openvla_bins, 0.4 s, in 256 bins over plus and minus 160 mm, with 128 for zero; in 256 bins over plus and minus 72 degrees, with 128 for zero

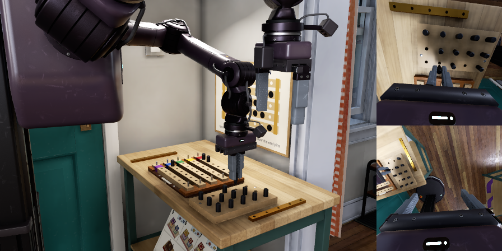R 163 -27 617, 1 97 24, 29 22 -93, 110. L 135 140 973, 2 97 23, -85 14 -50, 12. Base. Camera 1252, -1 -97 -24

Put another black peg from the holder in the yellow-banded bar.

128 128 128 128 128 128 255 105 103 168 128 128 128 13 128 128 128
